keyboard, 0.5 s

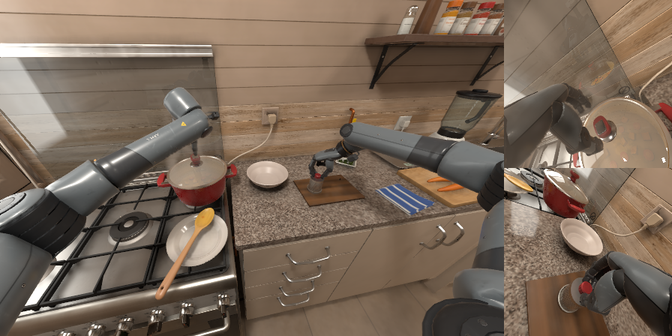R 286 427 580, 0 100 0, -80 0 61, 15, tips 15 32 122, 25 66 124, 6 61 123, -13 40 59. L -228 293 586, -6 99 10, 44 12 -89, 62, tips 17 -7 124, 27 -86 125, 6 -86 125, -16 -86 121. Base. Head -15 34. Camera 520, 0 56 83, 100 0 0

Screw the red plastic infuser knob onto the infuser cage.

R> d1 f4 s1 e25 x15 thumb 1 0 0 ring 0 2 -2
